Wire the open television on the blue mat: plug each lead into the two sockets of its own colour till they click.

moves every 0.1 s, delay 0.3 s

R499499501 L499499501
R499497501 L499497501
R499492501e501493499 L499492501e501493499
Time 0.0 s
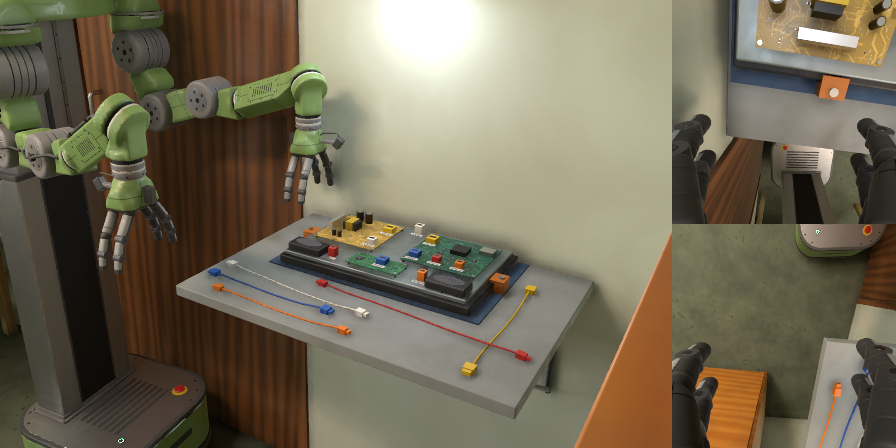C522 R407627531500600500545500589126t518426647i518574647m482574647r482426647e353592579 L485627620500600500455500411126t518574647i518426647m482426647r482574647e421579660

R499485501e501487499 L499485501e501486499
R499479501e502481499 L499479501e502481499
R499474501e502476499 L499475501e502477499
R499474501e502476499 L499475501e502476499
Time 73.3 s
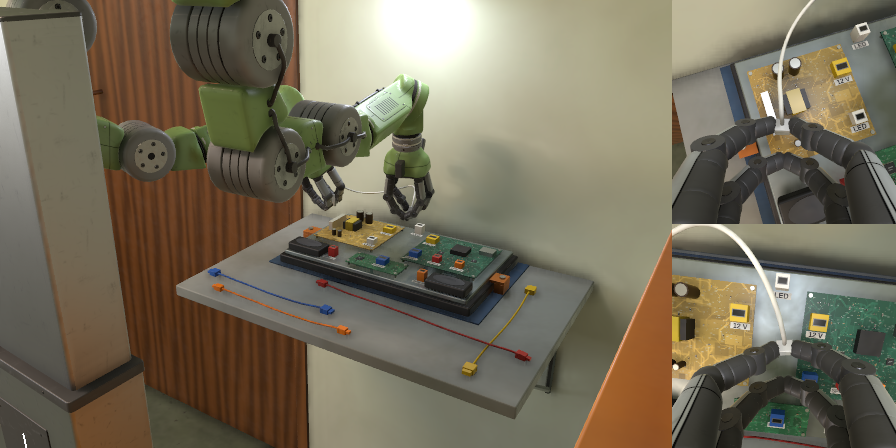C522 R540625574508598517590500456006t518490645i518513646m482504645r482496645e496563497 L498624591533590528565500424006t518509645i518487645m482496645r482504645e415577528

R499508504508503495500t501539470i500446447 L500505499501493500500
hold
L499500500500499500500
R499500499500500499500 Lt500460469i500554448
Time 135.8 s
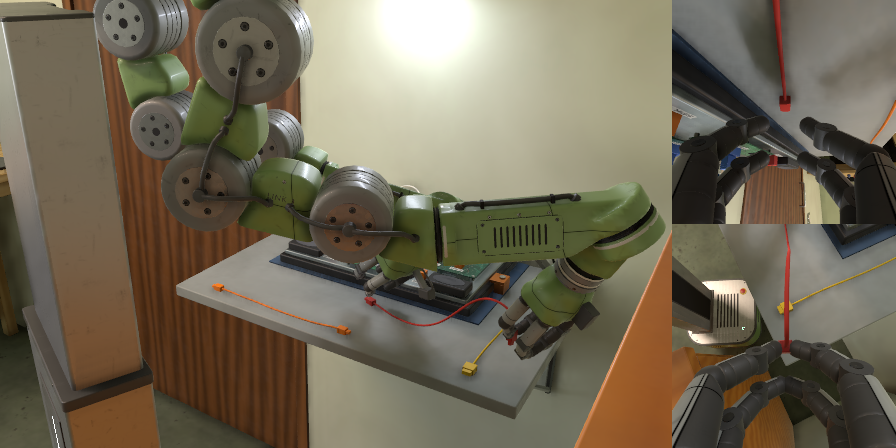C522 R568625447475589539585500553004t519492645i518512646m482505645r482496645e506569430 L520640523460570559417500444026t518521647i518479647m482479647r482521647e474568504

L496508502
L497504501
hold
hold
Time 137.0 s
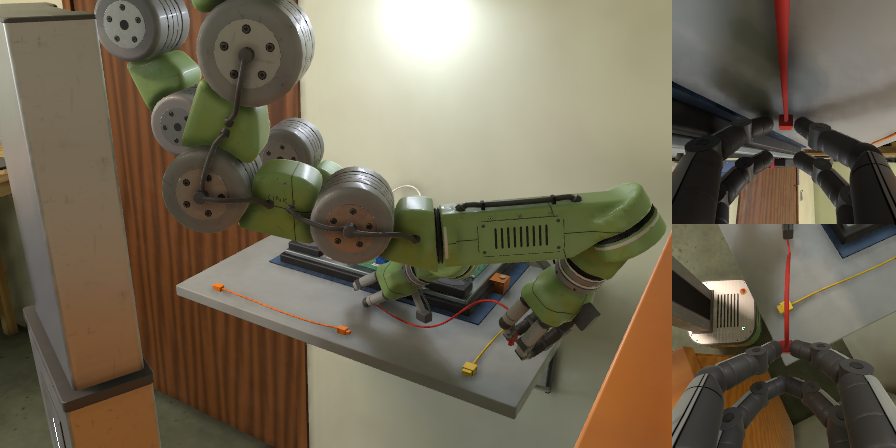C522 R568625447475589539585500553004t519492645i518512646m482505645r482496645e506570431 L519647525454561564419500442017t518516647i518483647m482483647r482517647e482571501

Lt500499500i500501500m500505500r500495500
Lm500505500r500495500
Lm500505500r500495500
Lm500505500r500495500
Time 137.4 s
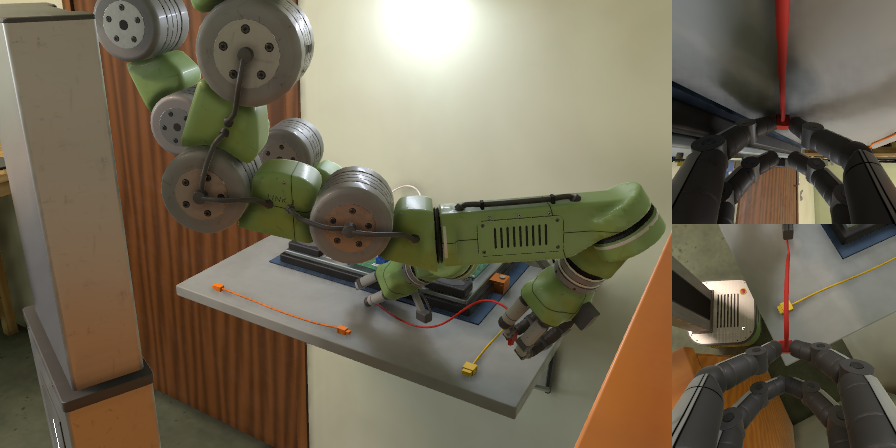C522 R568625447475589539585500553004t519492645i518512646m482505645r482496645e506569431 L519647525454561564419500442009t518511648i518486647m482489647r482511647e482571501

Lt500481490i500526487m500523487r500477487
Lt500465477i500545467m500541466r500458465
Lt500461471i500551457m500546455r500454455
Lt501467478i500546466m500541466r500459465
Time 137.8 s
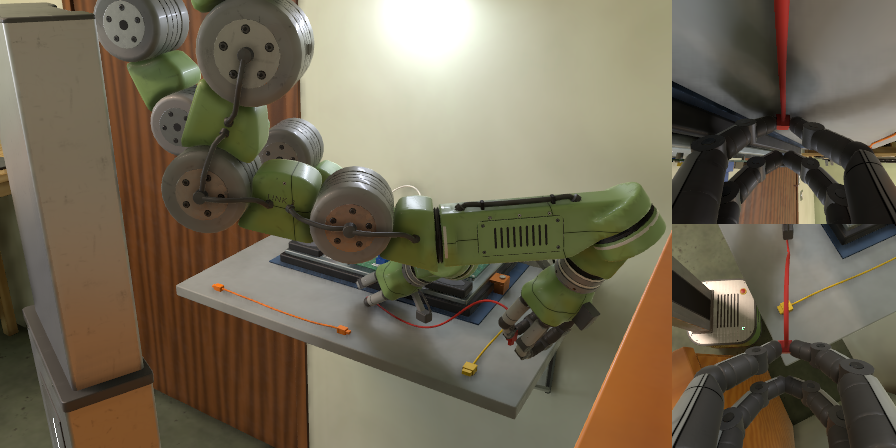C522 R568625447475589539585500553004t519492645i518512646m482505645r482496645e506569431 L518647525454561564419500442009t518511647i518486647m482493647r482506647e482571501

R498499502 L498498500499499499500t501474484i500540474m500534475r500466474e497502502
R497500508 L497490502495497497500t500479489i500532482m500527483r500473482e487505508
R496500516 L496482505491494494500t500479489m500526483
R494500525 L493475508487490489500t500477487i500535479m500529480r500470479
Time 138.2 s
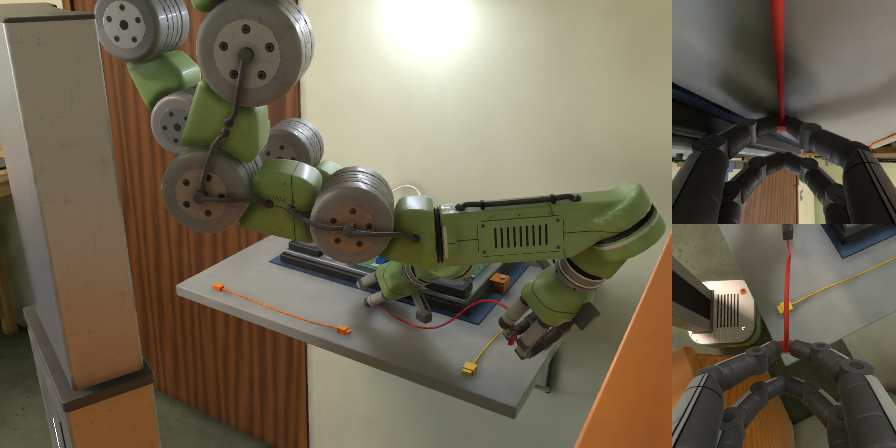C522 R568625447475589539585500553004t519492645i518512646m482505645r482496645e506569431 L518647525454561564419500441005t518508646i518487646m482495645r482504645e482571501

R493500531 L490472510485488486500t500472483i500540473m500535474r500465473
R493499533 L489472511485486485500t500468479i500545467m500539468r500460467e465493521
R493499533 L489475510485485485500t500465475i500548461m500543462r500457461
R494499533 L489478510487484484500t500462471i500552454m500546455r500454455
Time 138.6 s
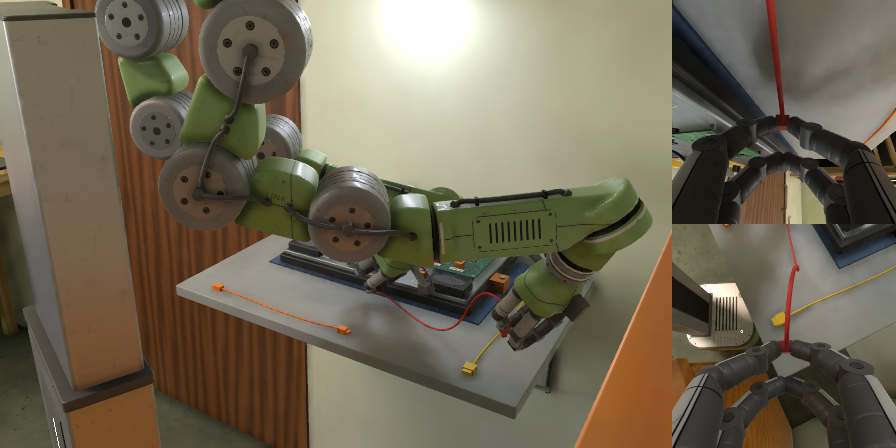C522 R567626455475589539585500553004t519492645i518512646m482505645r482496645e505570432 L517639527456576549426500433005t518509646i518487646m482495645r482505645e473570507

R494499534 L488481511488483484500t500460467i500554448m500548449r500451448
R493498536501501500500 L487483511490481485500e467504510
R492498538501503500500 L486485511492480485500
R491498539500507500500 L485487512494479487500t500461469m500548450
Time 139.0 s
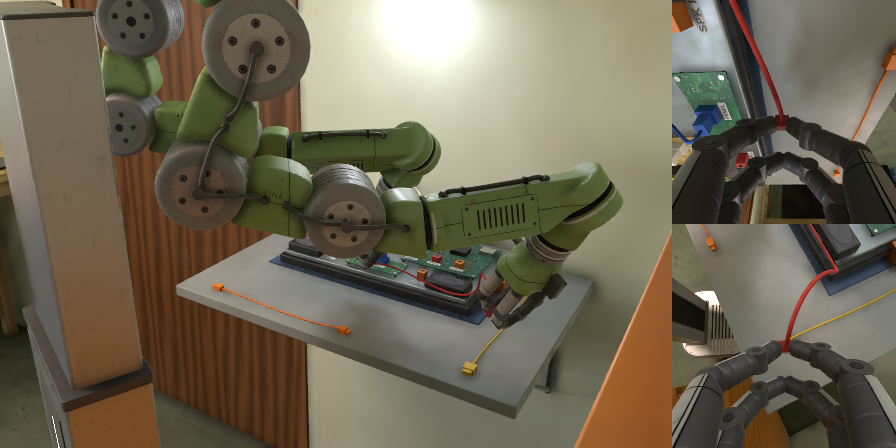C522 R564626470475589539585501553004t519492645i518512646m482505645r482496645e503570436 L513630531469593522442500418005t518508646i518487646m482496645r482504645e457568515

R490497540500511499500 L485488513496478488500t500463471i500554451m500547453r500453452
R489498541500514499500 L485492512498476491500t501467477i500550460m500542462r500457461
R488498542501517499500 L485494512499475493500t501472482i500544468m500537471r500462470
R489498541501519500500 L485495513500475495500t500477487i500538477m500531479r500469478
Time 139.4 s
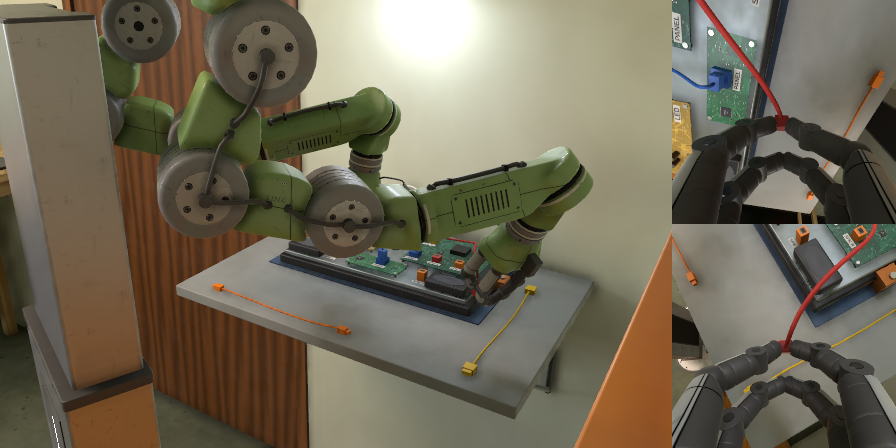C522 R561625486478589540588501547004t519492645i518512646m482505645r482496645e502572439 L508623535487599504469500405004t518507645i518487646m482496644r482504645e442568518

R489499541500520500500 L486497512500474496500t500479489i500536479m500529481r500470480
R488500541500521500500t500538472i500445442 L487500512500474497500t500474484i500541473m500534475r500465474
R488501540500522499500 L487503512501474496500t500469480i500545467m500539469r500460468
R488501538500522499500 L487504511503475495500t500466475i500549460m500543462r500457461
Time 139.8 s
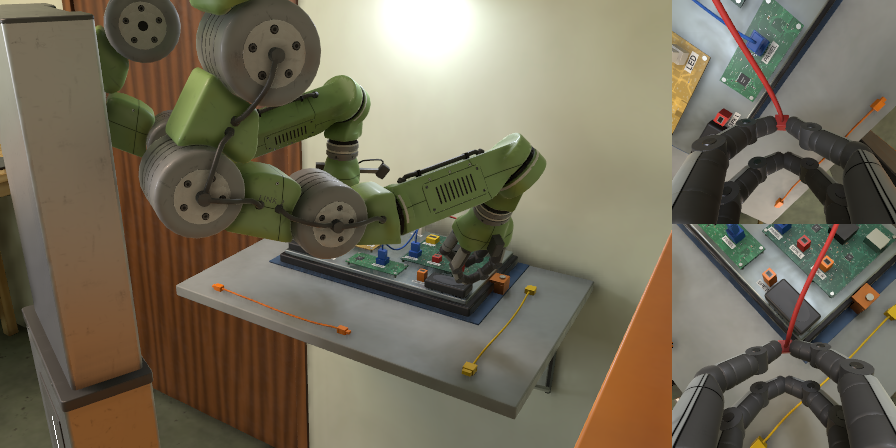C522 R557624505489589544597501523004t519492645i518512646m482505645r482496645e496573441 L502621541497600499507500400005t518508646i518487646m482495645r482505645e433571518

R488502537500522500500 L487506510504476494500t500463472i500552454m500546456r500454455
R489503535501522500500 L489508510506477491500t500460467i500554447m500548449r500451448
R490505532500522500500 L490510509508477489500t500460468
R491507528500521500500 L491512507510479488500m500548450
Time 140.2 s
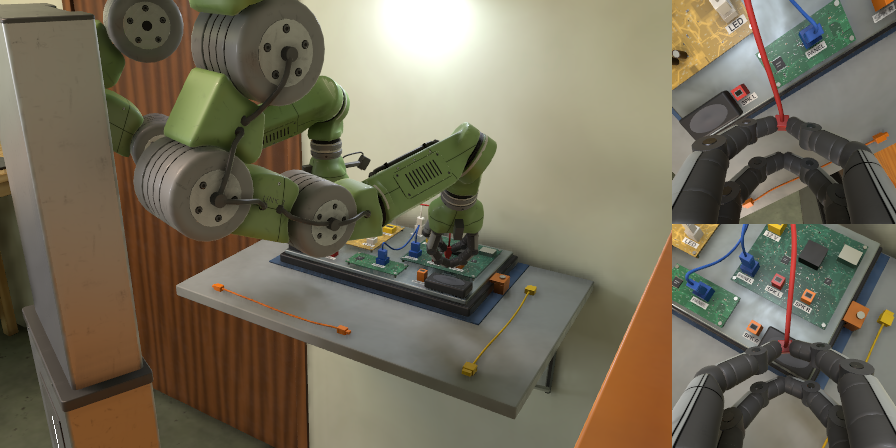C522 R553625522504590544600500491004t519492645i518512646m482505645r482496645e492574444 L497622546504600502544500410005t518508646i518487646m482496645r482504645e426572516

R492507525500519499500 L493513505511481488500
R493507520500515499500 L495512503512484489500
R494508516500512500500 L496510502511487491500
R496507510501509500500 L497508501509490493500
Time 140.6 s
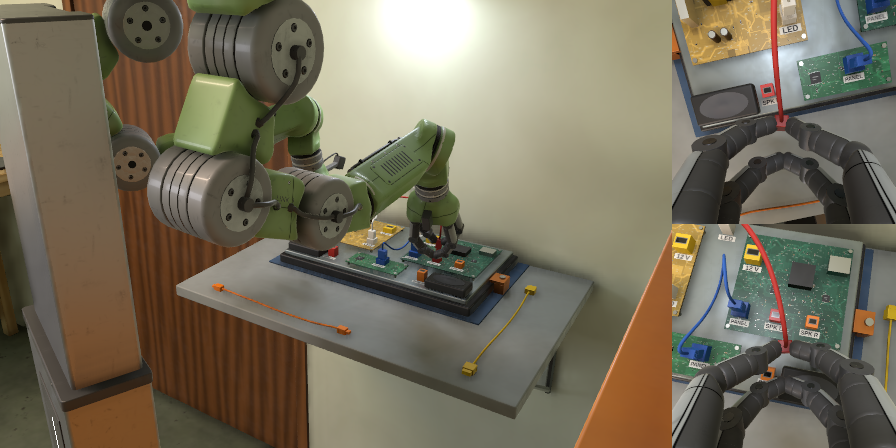C522 R549628536517590540592500460004t519492645i518512646m482505645r482496645e492575448 L494627550517597517571500429004t518507645i518487646m482496644r482504645e414575511

R498505506500506500500 L498506500507493495500t501465474i500552455m500545458r500455457
R499502502 Lt500469480i500547464m500540467r500459466
L499501499502499499500t500475485i500541472m500534475r500465474
Lt500480490i500534480m500527483r500472482
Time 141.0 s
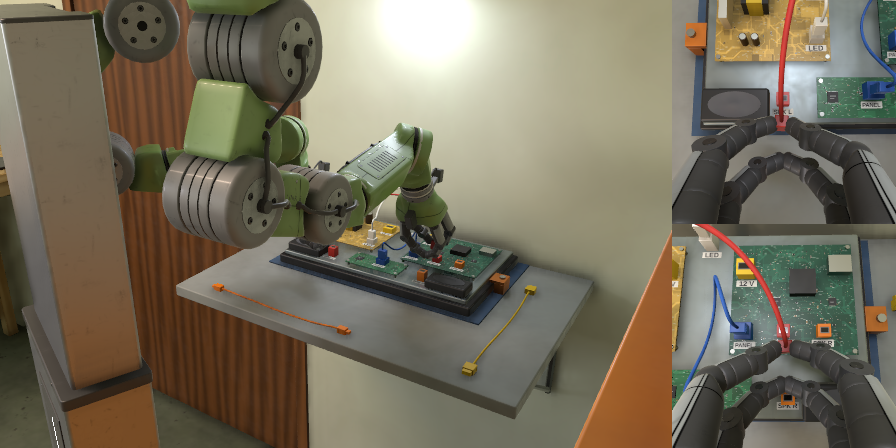C522 R548631542524590537584500446004t519492645i518512646m482505645r482496645e492575453 L493631552524591534582500443004t518507645i518487646m482496644r482504645e404578509

Lt500481490i500533481m500526484r500473483
hold
hold
R500499499
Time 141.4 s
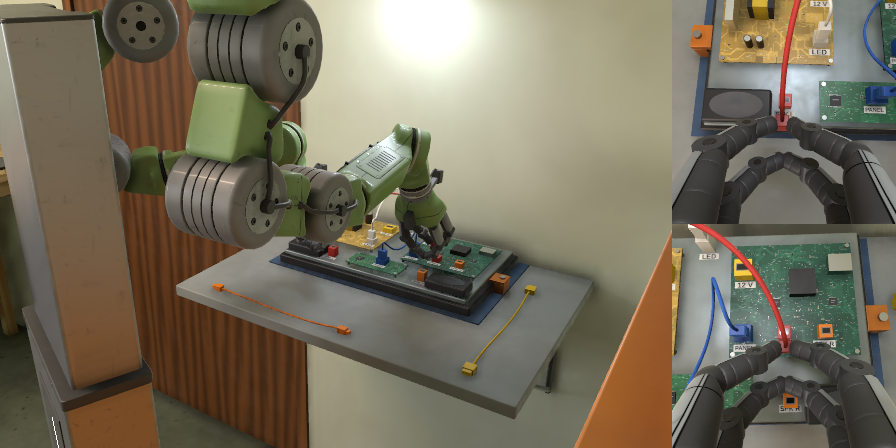C522 R548632542524590536583500445004t519492645i518512646m482505645r482496645e492575454 L493632552525589537583500445005t518509646i518487646m482495645r482505645e403578510

R500499498 L500500498
hold
hold
hold
Re500494500 L504501506503500498500
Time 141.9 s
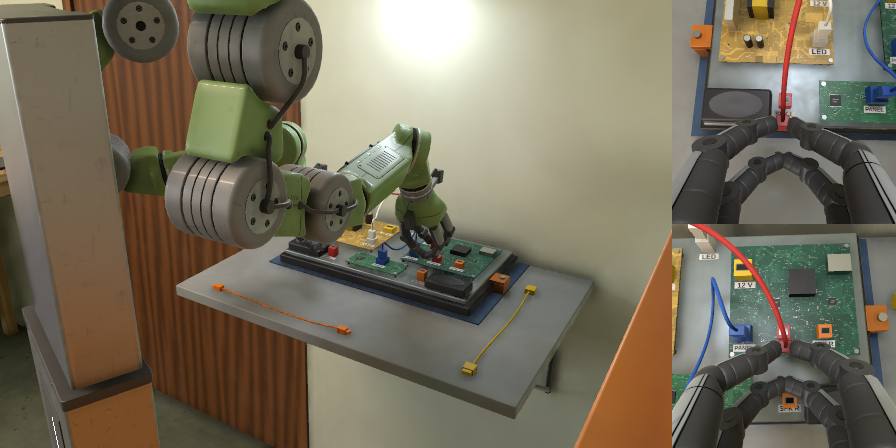C522 R548632542524590536583500445004t519492645i518512646m482505645r482496645e492575454 L493632552525590537583500445006t518509646i518487646m482495645r482505645e403578510

L509504512505500497500
L509506512506500496500
L507506510505500497500t500479489m500527483
L505506506503500498500
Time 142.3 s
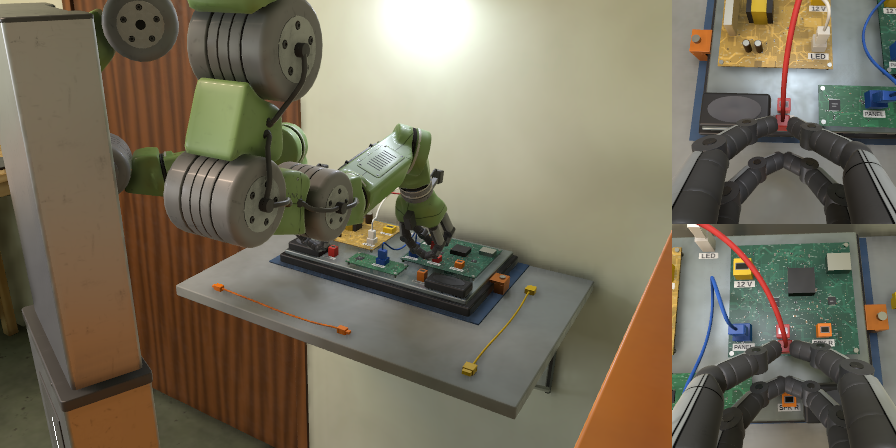C522 R548631542524590536583500445004t519492645i518512646m482505645r482496645e492574454 L494632554526588539583500445006t518509646i518487646m482495645r482505645e403578510

L502506503502500498500
L501506501
L500506500
L501504497
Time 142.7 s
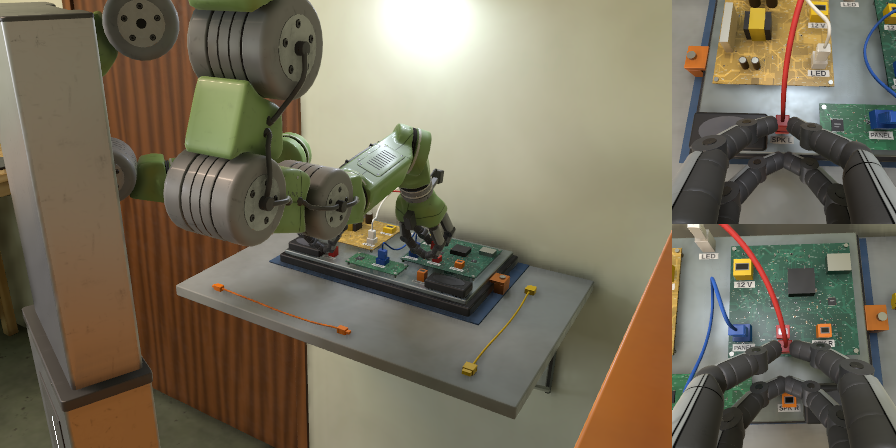C522 R548632542524590536583500445004t519492645i518512646m482505645r482496645e492574454 L498635558529585544583500445006t518509646i518487646m482495645r482505645e405581510

L502503496t500477487i500535478m500530480r500470480
L500503499t500473484i500540473m500535475r500465474
L497502501t501469480i500544468m500539469r500461468
L495503502t501465475i500548461m500543462r500457461
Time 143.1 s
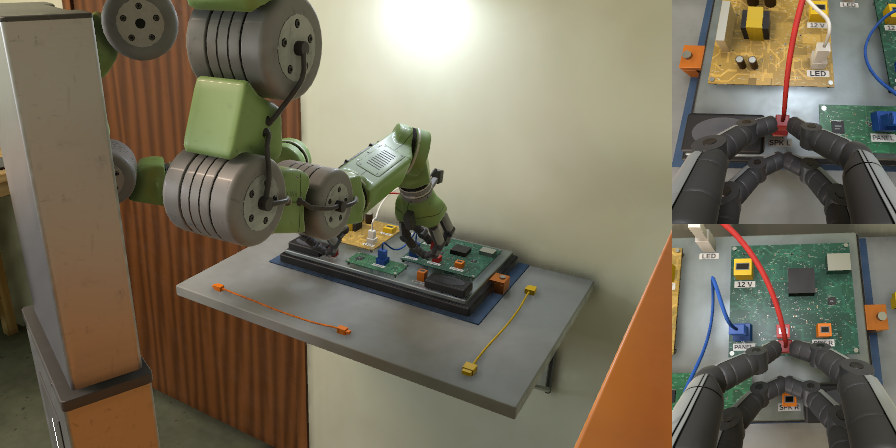C522 R548631542524590536583500445004t519492645i518512646m482505645r482496645e492574454 L498637558530584545584500445005t518509646i518487646m482495645r482505645e405581510

Rt499538473i500445441 L494503503t500462471i500551455m500546456r500454455
L496503500497499503500t499459467i500553449m500548450r500451449
L498504497494499505500
L498504497490500507500m500548450
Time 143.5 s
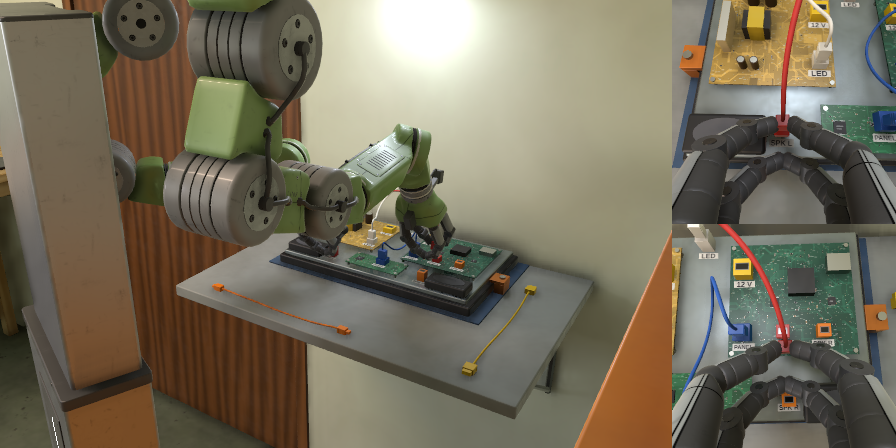C522 R548632542524590536583500445004t519492645i518512646m482505645r482496645e492574454 L498637559531584545583499445005t519509646i518488645m482495645r482504645e404581510

L497504497487500509500t500461469
R500500500t501539471i500446442 L497505498487500509500
L497505498488500508500
L498506499492500506500
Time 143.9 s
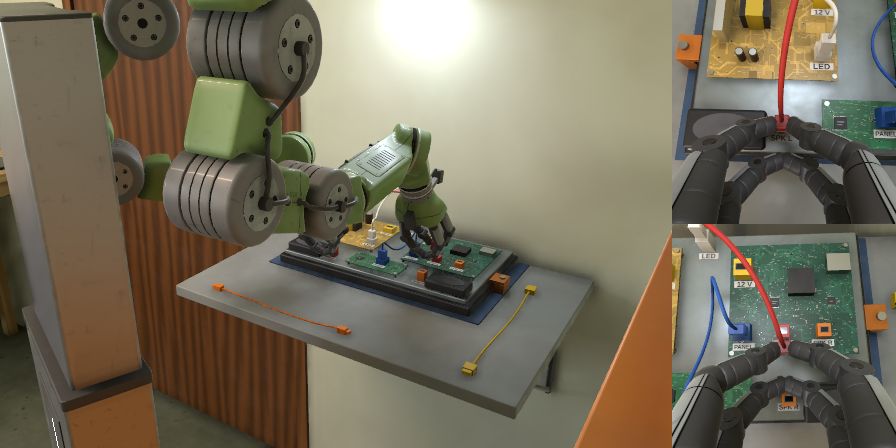C522 R548631542524590536583500445004t517491646i518511645m482505645r482496645e492574454 L497637558525590537584499445004t519508645i518487645m482496644r482504645e408581510

L498508499
L497509499
L497509499
L497510499
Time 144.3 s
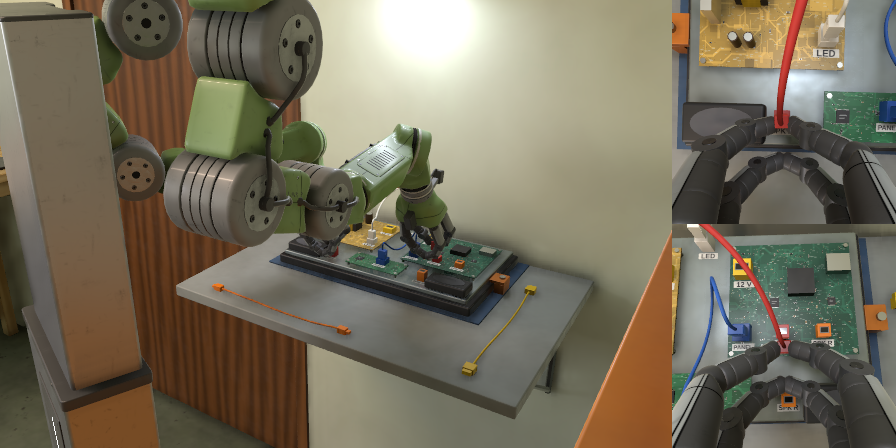C522 R548632542524590536583500445004t518491646i518511645m482505645r482496645e492574454 L497638557517595525584500445004t519507645i518487645m482496644r482504645e415580511

hold
hold
Lt499460467i500554450
L497506499t499477487i500534481m500531480r500469479
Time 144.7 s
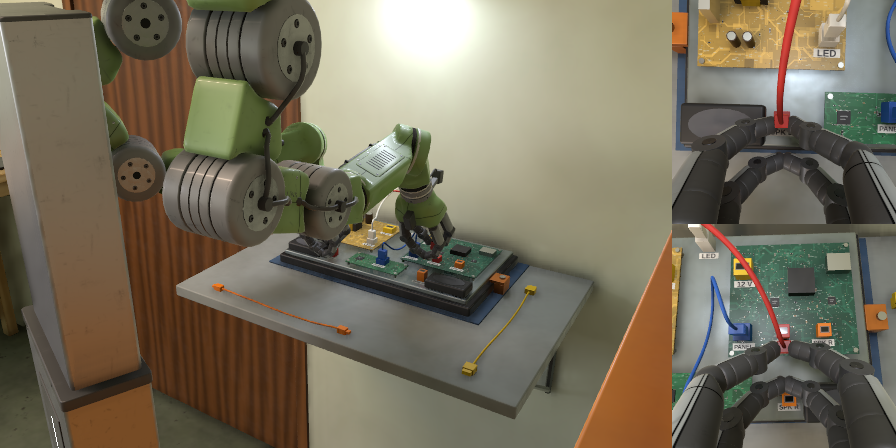C522 R548632542524590536583500445004t518491646i518511645m482505645r482496645e492574454 L497638558517595526584500445004t519507645i518487645m482496644r482504645e416580512

L499501500t500500501i500501500m500501500r500499500
L500499501t500501500i500500501m500499500r500501500
Ri500446443 L500499500t500501500i500499500
L498494499t500501499i500499500m500499499r500501499
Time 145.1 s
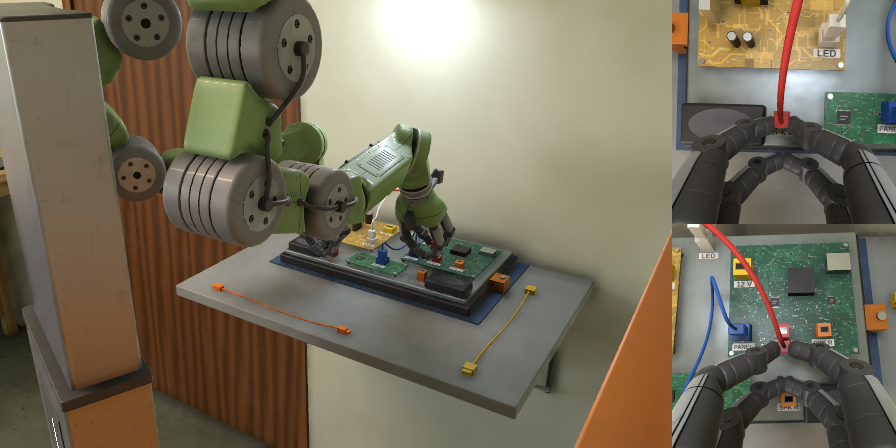C522 R548632542524590536583500445004t518491646i518511645m482505645r482496645e492574454 L497638558517595526584500445005t519508645i518487645m482495645r482504645e416580512

R499499499 L495485496t500502499i500499499m500499499r500501499
R499496499 L489476495t500509499i500492499m500490500r500511500e492497497
R499491499 L482470496t500511500i500491500m500488501r500513501
R499491499 L476472499t500508501i500494501m500489502
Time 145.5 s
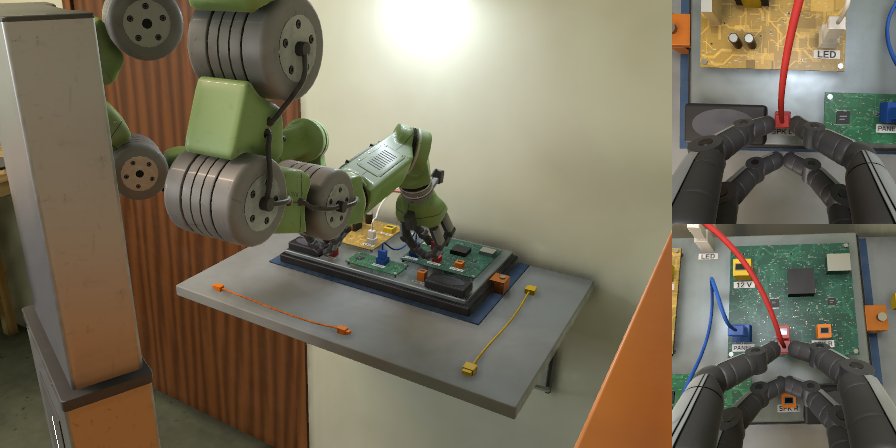C522 R548632542524590536583500445004t518491646i518511645m482505645r482496645e492574454 L497636558516596524584500445011t519512646i518485646m482493645r482507645e417580512

L473479504i500499501m500493501r500507501
R499502499 L476487506
R500508500 L483490504
R500508500 L490493501
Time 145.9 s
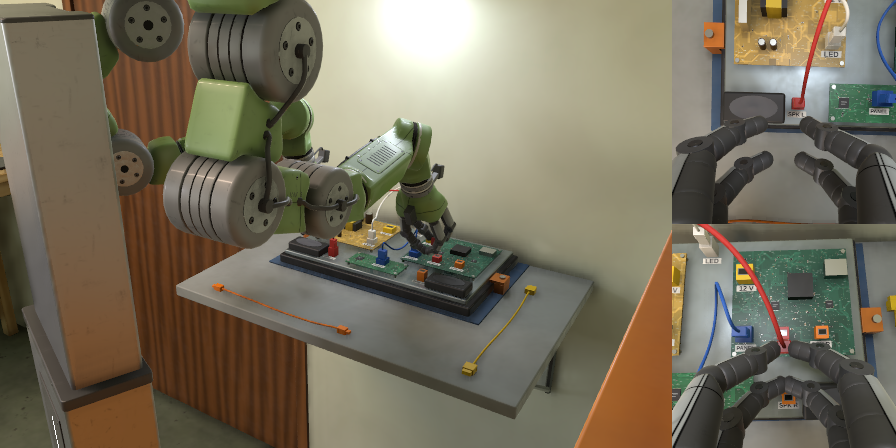C522 R548629542524590536583500445004t518491646i518511645m482505645r482496645e492573454 L489625557516596524584500445028t519521646i518477646m482481646r482519646e411577509

R500504499 L495497500t499500500
hold
hold
hold
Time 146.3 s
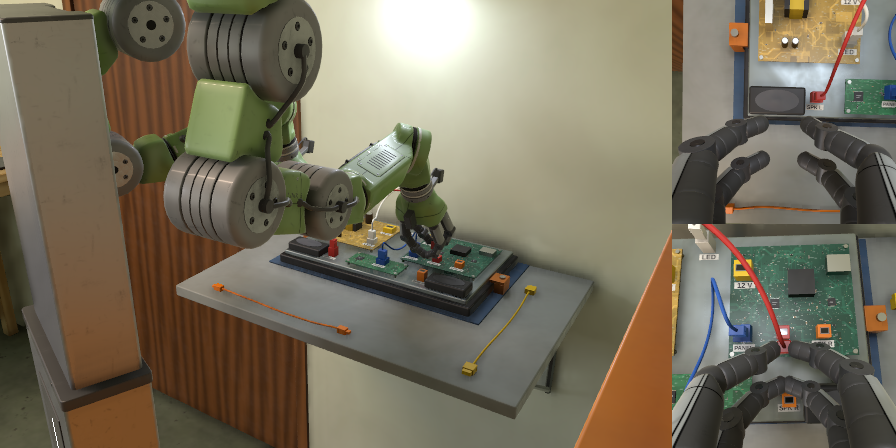C522 R548631542524590536583500445004t518491646i518511645m482505645r482496645e492574454 L483621559516596524584500445028t519522646i518478647m482479646r482521646e407576505

R502501505500500501500e504494507 Le498495500
R505502510499500501500
R506502511498500501500
R505505507498500501500
R503505505
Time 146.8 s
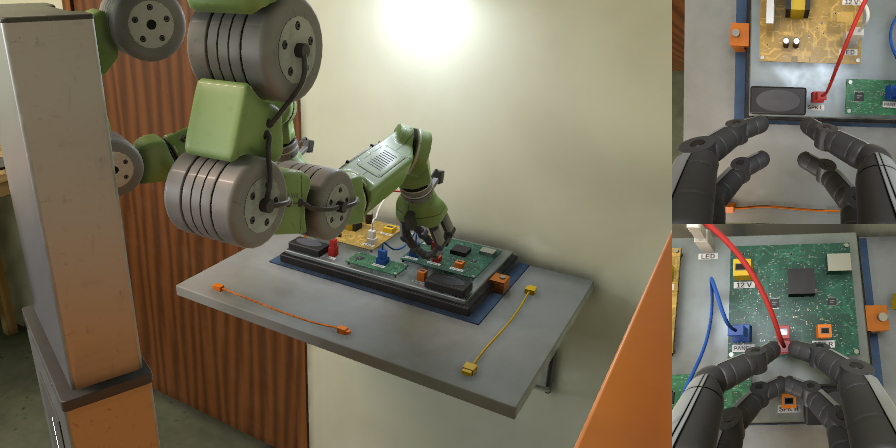C522 R548632543524590536583500445004t518491646i518511645m482505645r482496645e493573455 L482621559516596524584500445027t518522646i518478647m482479646r482521646e407575505

R501506502
R500506500500500500500
R500505498
R502504497t501540470i500446444
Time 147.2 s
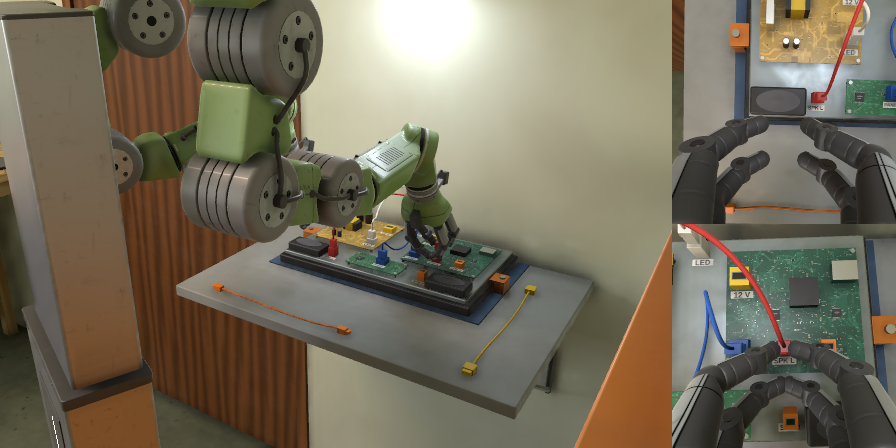C522 R551634547522591534583500445004t518491646i518511645m482505645r482496645e496572460 L483621559515596524584500445027t518522646i518478647m482479646r482521646e407575505

R503503497
R501503498
R498503500
R496503501
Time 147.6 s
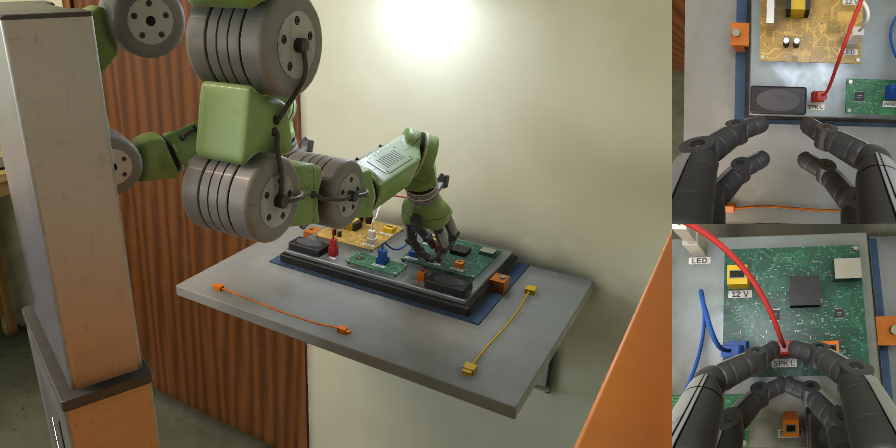C522 R551636547522591534583500445004t518491646i518511645m482505645r482496645e496572460 L482621559516596524584500445027t518522646i518478647m482479646r482521646e407575505

R495503502
R497504499499500501500
R500505496497500502500
R500506496495500503500t499540469i500446446
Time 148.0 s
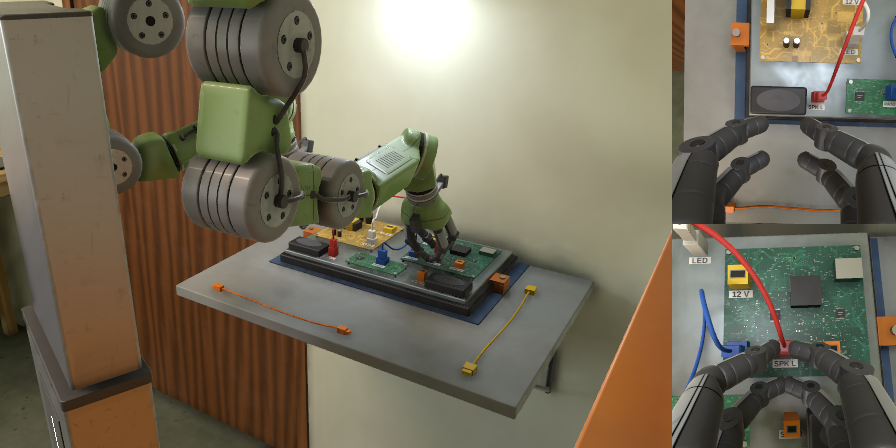C522 R551636547523591534583500445004t519491646i518511645m482505645r482496645e496573460 L482621559516596524584500445027t518522646i518478647m482479646r482521646e407575505

R499507496494500504500
R499508495494500505500
R499510495494500504500
R499512495495500503500
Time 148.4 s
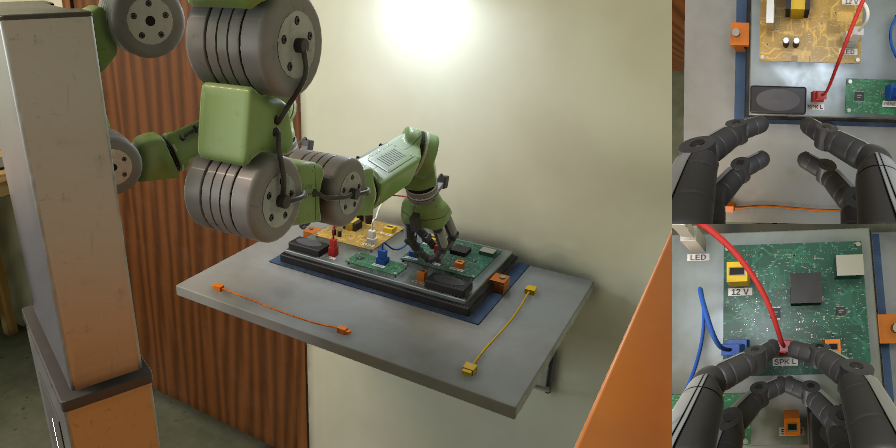C522 R550636547521592532583500445004t520490646i518511645m482505645r482496645e497572462 L482621559516596524584500445027t518522646i518478647m482479646r482521646e407575505

R499514495
R499514496i500447448
R499514496t499542466i500447451
hold
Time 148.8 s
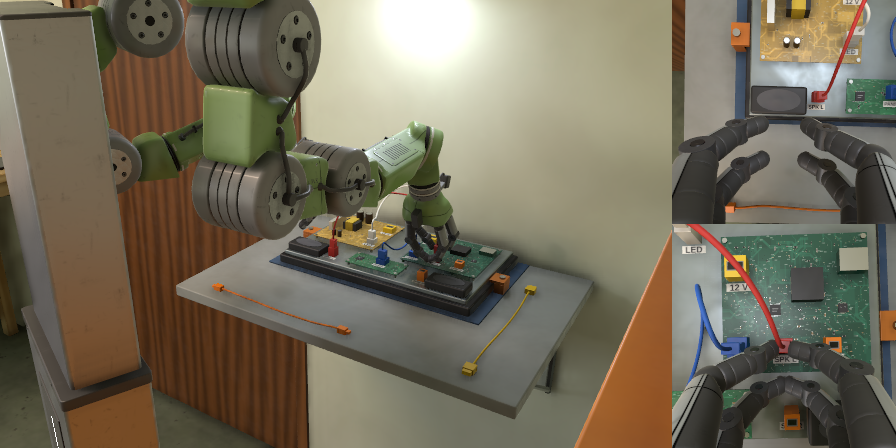C522 R550636547518595527583500445004t519490646i518510644m482505645r482496645e499570465 L482621559516596524584500445027t518522646i518478647m482479646r482521646e407575505

R499514496
hold
hold
hold
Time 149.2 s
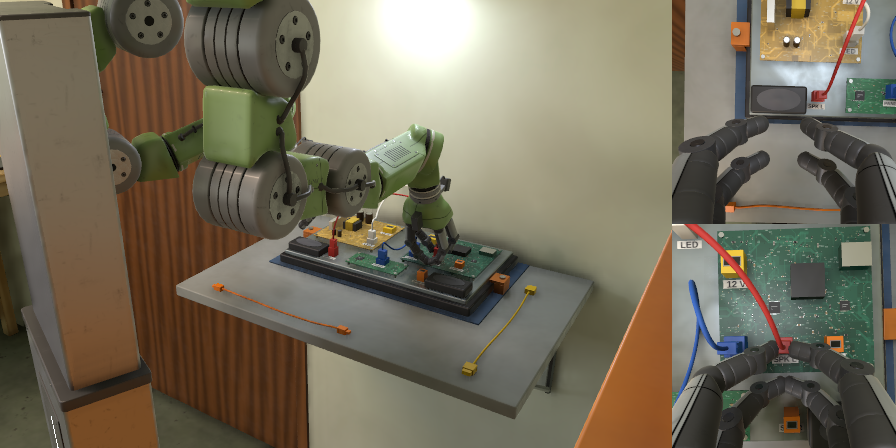C522 R550638547517595527583500445004t519490645i518510644m482505645r482496645e499570465 L482621559516596524584500445027t518522646i518478647m482479646r482521646e407575505

R499506498t500524487i500467481m500469479r500531479
R500501499t500499500i500499500m500499500r500501500
R500500499i500500501m500501500r500499500
R499499499t500499500i500501500m500501500 L501500500500501500500
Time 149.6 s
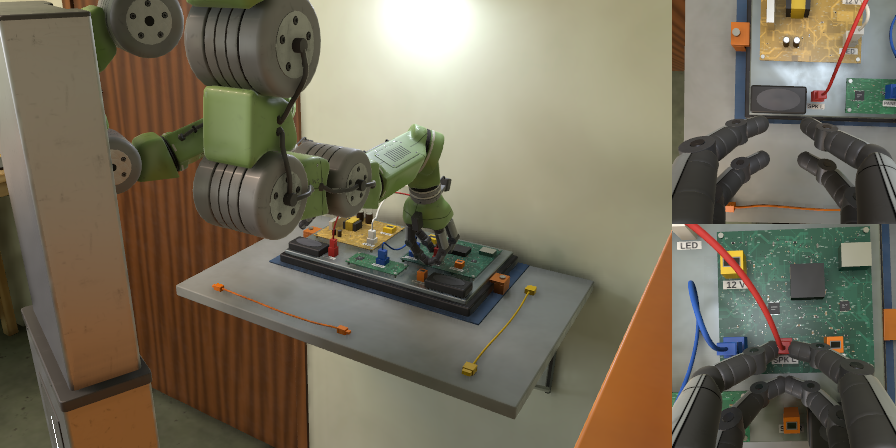C522 R550638547517595527583500445004t519490645i518510644m482505645r482496645e499570465 L482621559516596524584500445027t518522646i518478647m482479646r482521646e407575505

R497494496t500499499m500501499r500499499 L502498498499506500500
R494488491t500498499i500501499m500501499r500499499 L504496496498513501500
R490481486t500491500i500509500m500512500r500488500 L507494495498520502500
R487480482t500491501m500512501r500487501 L510493495497525503500
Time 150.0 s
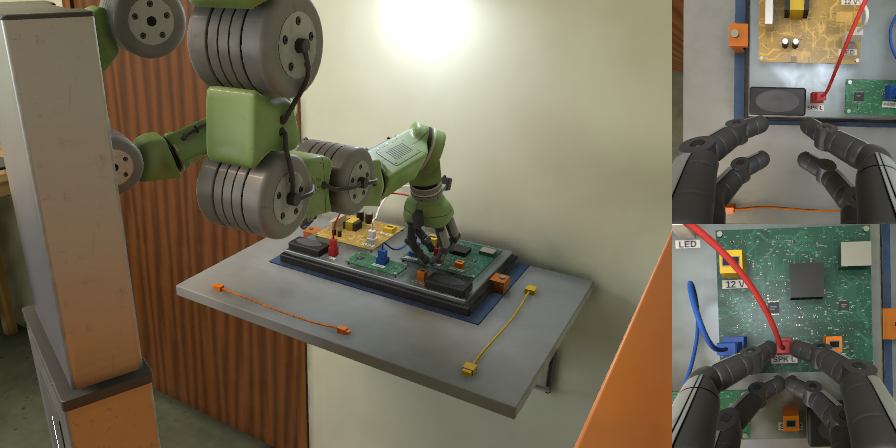C522 R550637546516595525583500445010t519487646i518513646m482508646r482494646e500569466 L483621559516596524583500444027t518522646i518478647m482479646r482521646e407575505

R486482479499498500500t500495501i500506501m500511501r500488501 L511493495497527504500
R486485478497495501500t500499501i500502501 L511493495497527504500
R486487477495487503500m500503501 L511494496497527504500
R487488476492480504500 L511494498498527504500
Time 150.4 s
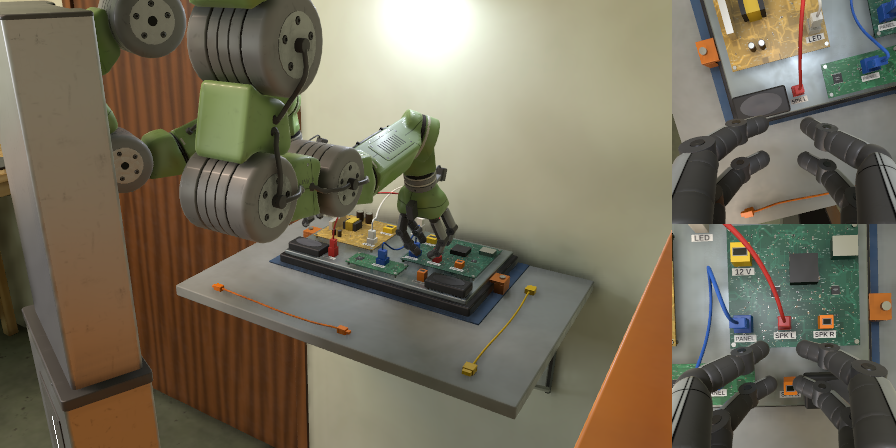C522 R546630540516595525583500445025t519479646i518520646m482517646r482483646e496568460 L486619557518597514561500421027t518522646i518478647m482479646r482521646e411575507

R488490475490477504500 L511494498499526504500
R488491476489475504500 L510495498499525504500
R488493477488474503500e502494501 L509495498499524504500e521518514
R488494478488474502500 L507495498500523504500e520518513
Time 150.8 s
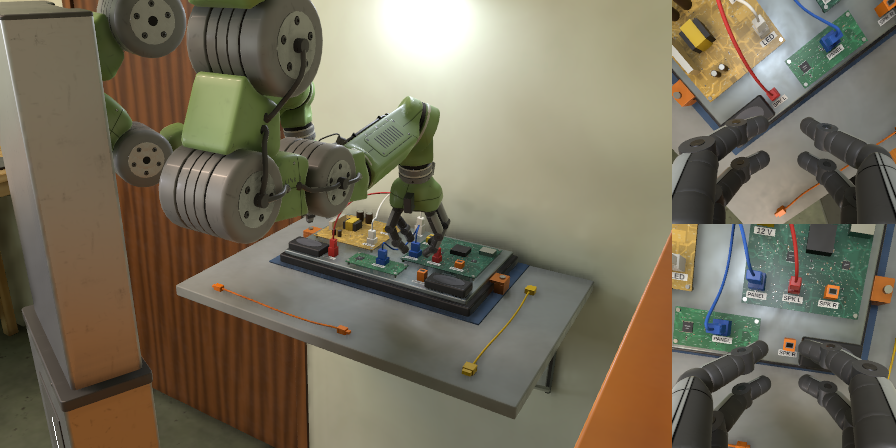C522 R540624531508598520593499464026t519479647i518521646m482522647r482479646e493566454 L491616556516599504525500403027t518522646i518478647m482479646r482521646e418574511

R488494479488474501500 L508496499501522504500
R487494479488474499500 L508497498501522504500
R486494479488474498500 L507496499501524504500
R486493479488475497500 L507495499501525504500
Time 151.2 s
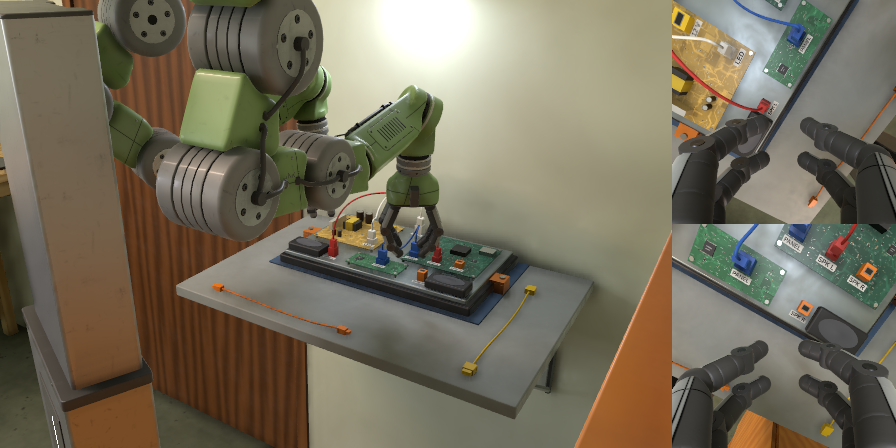C522 R535621521500600505600500501026t519479647i518521647m482522647r482479646e493563453 L495614555510599499489500401027t518522646i518478647m482479646r482521646e426578516

R487493480490478497500 L506497499501522504500
R488494483492482498500 L505498500502519503500
R490495487494488498500 L504498500502515502500
R493496491496493499500 L502499499501511501500
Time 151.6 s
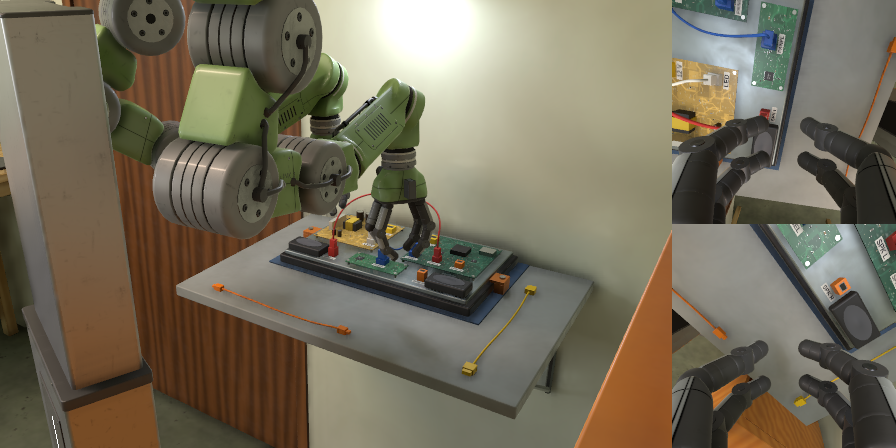C522 R530618512506599489593499537026t519479647i518521647m482522647r482479646e490564452 L499613555503600498455500411027t518522646i518478647m482479646r482521646e432576520

R496498495498496500500
L500499500500502500500
hold
hold
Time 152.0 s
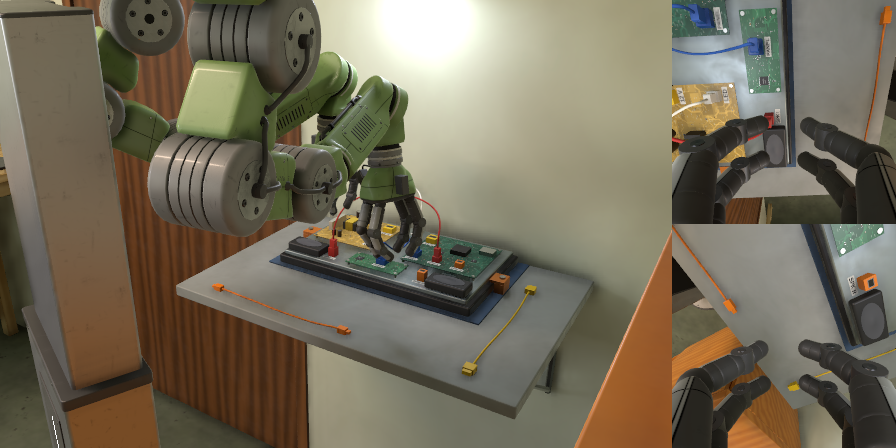C522 R526616507510598483585500552026t519479647i518521647m482522647r482479646e487566449 L500613555500600500438500421027t518522646i518478647m482479646r482521646e435575521

B500500499
B501504493
B503512481
B505520466
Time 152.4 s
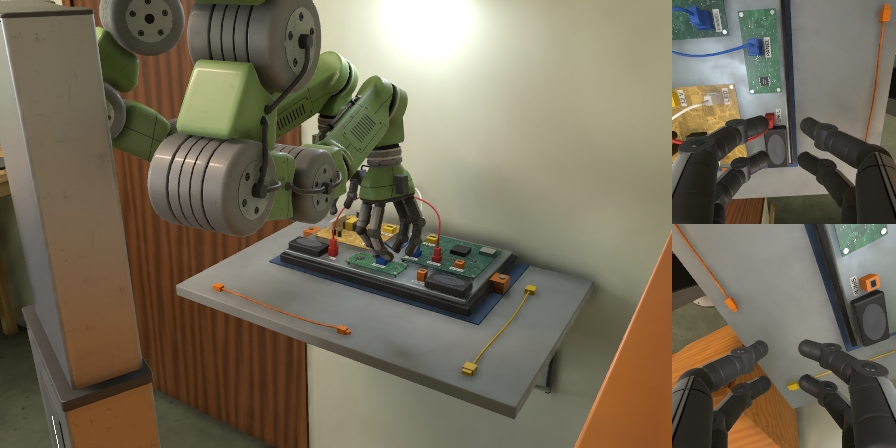C522 R526617507510598483585500553026t519479647i518521647m482522647r482479646e487566449 L500613555500600500437500422027t518522646i518478647m482479646r482521646e436575521

B507527453
B510534442
B511539435
B512542429
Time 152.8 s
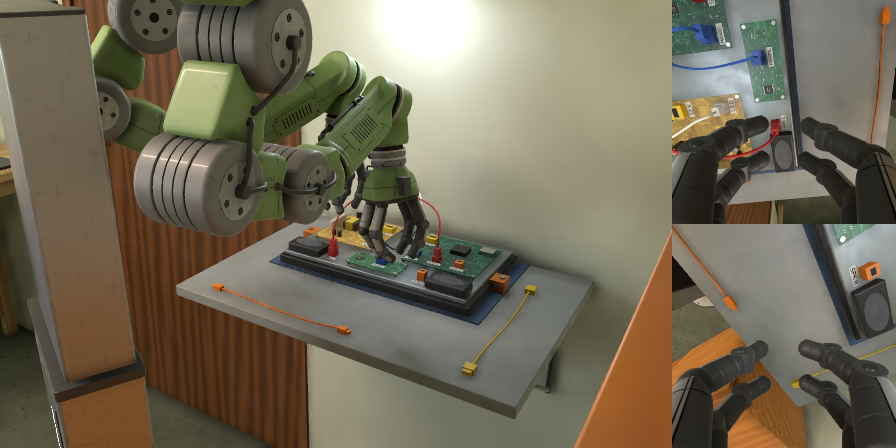C522 R527617505509598483589500546026t519479647i518521647m482522647r482479646e485566450 L505612555500600500432500427027t518522646i518478647m482479646r482521646e437575525

B513542426
B513542425
B512541429
B511538435
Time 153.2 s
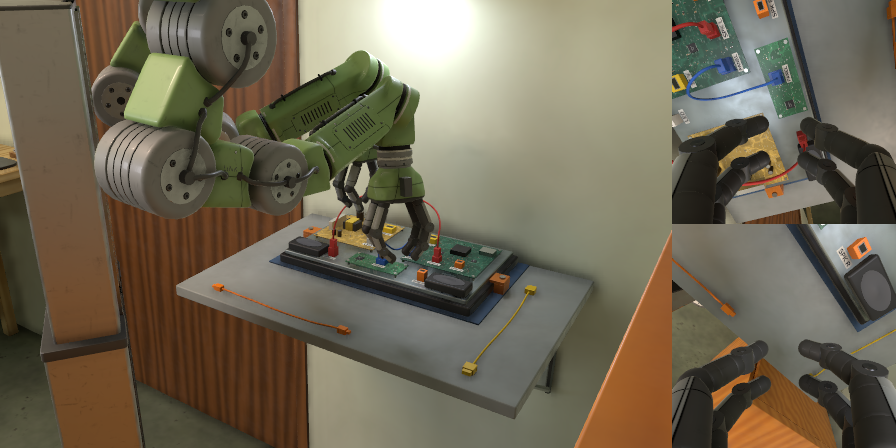C522 R529616504505598481596500528026t519479647i518521647m482522647r482479646e477566457 L517613557500600500419500442027t518522646i518478647m482479646r482521646e445575540

B510533443
B508526454
L498499498 B505519467
B503511481
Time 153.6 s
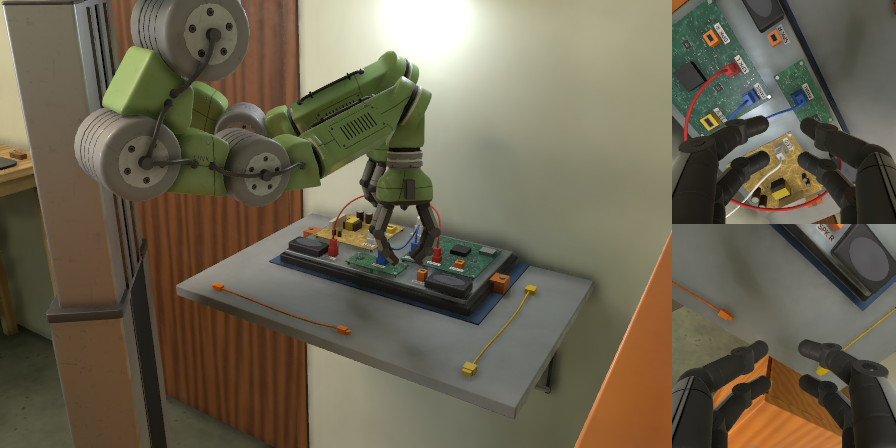C522 R531617501501598480600500507026t519479647i518521647m482522647r482479646e470566466 L530613556500600500408500460027t518522646i518478647m482479646r482521646e456575554

hold
hold
hold
hold
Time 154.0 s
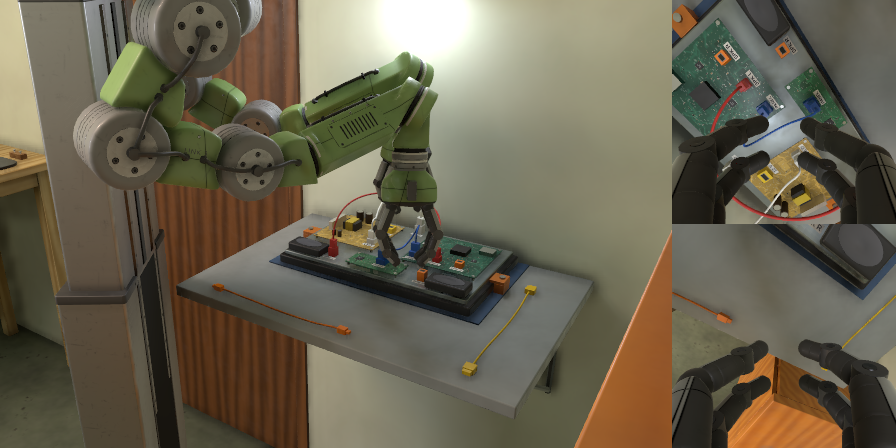C522 R532617500499598480600500499026t519479647i518521647m482522647r482479646e467566471 L536613555500600500405500468027t518522646i518478647m482479646r482521646e463575560

hold
hold
R495502501498495500500 L499500503500506500500
R489505500495490499500 L498499504500513500500
